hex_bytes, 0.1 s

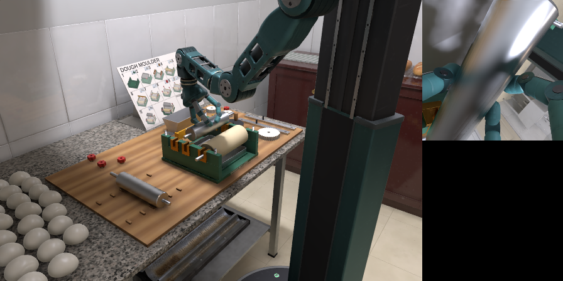R -4 488 1124, 53 74 -42, 58 -67 -46, 43, tips 0 -48 153, 18 10 148, -18 10 148. Base. Camera 644, -1 44 90, 100 1 0

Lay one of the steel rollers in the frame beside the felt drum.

7FD7E981E800800800CFD800800800800800800800800800800800800
